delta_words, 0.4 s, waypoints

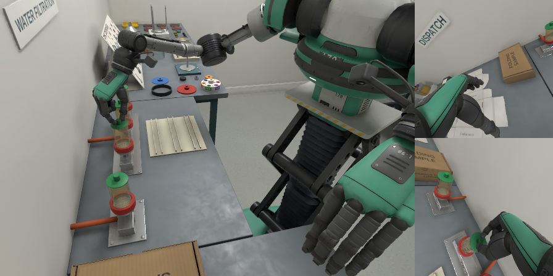R -247 410 627, 4 100 0, -68 3 -73, 3, tips 15 33 124, 16 58 125, 7 44 68, -10 41 61, -22 40 55. L 191 298 207, -1 100 -1, 82 1 57, 96, tips 15 12 123, 21 -106 124, 4 -106 125, -13 -107 122, -28 -104 102. Camera 585, 2 60 80, 100 -3 0

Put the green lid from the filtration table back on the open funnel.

R right 2 down 4 tipleft 2 close 3t500503500i500499500m500500501r500500501l501500500 L right 0 tipaway 0
